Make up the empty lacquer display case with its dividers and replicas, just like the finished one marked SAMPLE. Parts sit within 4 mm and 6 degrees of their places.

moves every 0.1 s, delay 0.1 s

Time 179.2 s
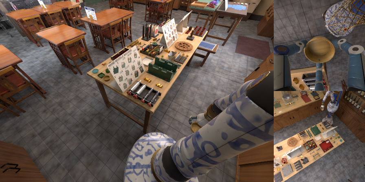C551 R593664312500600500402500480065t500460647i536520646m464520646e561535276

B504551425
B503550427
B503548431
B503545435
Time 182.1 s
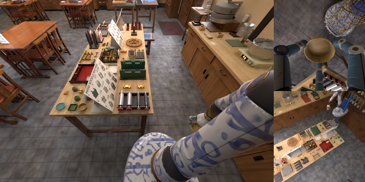C551 R593665312500600500402500480065t500460647i536520646m465520646e560535276

B502531500
B502534500
B502537499
B502540499
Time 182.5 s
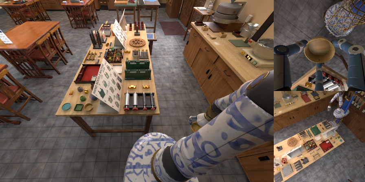C551 R593665312500600500402500480065t500460647i536520646m465520646e559535276

B502542500
Ri489494498 B502544500
B502546499
B502549499
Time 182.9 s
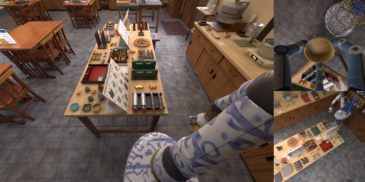C551 R593665312500600500402500480065t500460647i536520647m465520646e558535276

B503551500
B503552500
B503554499
B503555499
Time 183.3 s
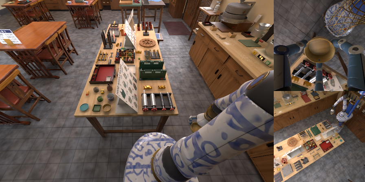C551 R592665312500600500402500480065t500460647i536520647m465520646e558535276

B503556499
B503557499
B503558500
B503558500
